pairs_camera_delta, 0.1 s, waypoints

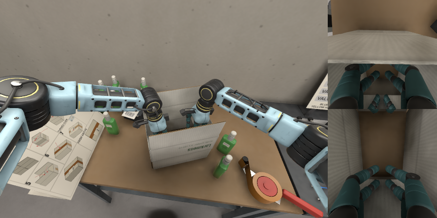R 133 85 673, -15 68 72, -22 -73 64, 12, tips 19 -14 131, 19 14 131, -19 14 132, -19 -14 131. L -12 110 652, 15 62 77, -22 -73 64, 12, tips 18 14 131, 19 -14 131, -19 -13 131, -19 14 131. Base. Head 0 49. Camera 703, 0 -66 -75

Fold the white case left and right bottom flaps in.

R: position x=+15 y=+4 z=+10 rotation rx=+0.8 ry=+3.1 rz=-2.7 thumb thumb_x=+0 thumb_y=-1 thumb_z=+0 index index_x=+0 index_y=+0 index_z=+0 middle middle_x=+0 middle_y=+1 middle_z=+0 ring ring_x=+0 ring_y=-1 ring_z=+0 | L: position x=-14 y=+9 z=+6 rotation rx=-1.0 ry=-3.1 rz=+2.8 grip=-1 thumb thumb_x=+0 thumb_y=+0 thumb_z=+0 index index_x=+0 index_y=+0 index_z=-1 middle middle_x=+0 middle_y=+0 middle_z=+0 ring ring_x=+0 ring_y=+0 ring_z=+0 | base forward=+0 left=+0 turn_left=+0.0 | head pan=-0.9 tilt=-0.2
